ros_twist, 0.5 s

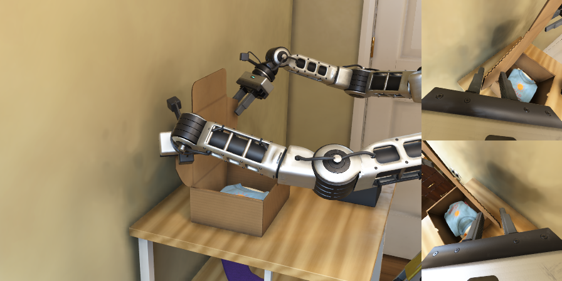R 620 -209 229, 53 52 -67, 70 -71 0, 35. L 682 137 217, 35 -77 -53, -91 -42 1, 34. Base. Camera 337 1217 652, 23 -91 -34, -97 -24 0

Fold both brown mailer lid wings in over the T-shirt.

right_twist: {linear: {x: -0.036, y: 0.020, z: 0.001}, angular: {x: 0.00, y: 0.00, z: 0.01}}
right_gripper: {position: 0.028}
left_twist: {linear: {x: -0.042, y: -0.005, z: 0.000}, angular: {x: 0.00, y: 0.00, z: -0.01}}
left_gripper: {position: 0.026}
cmd_vel: {linear: {x: 0.000, y: 0.000}, angular: {z: 0.000}}
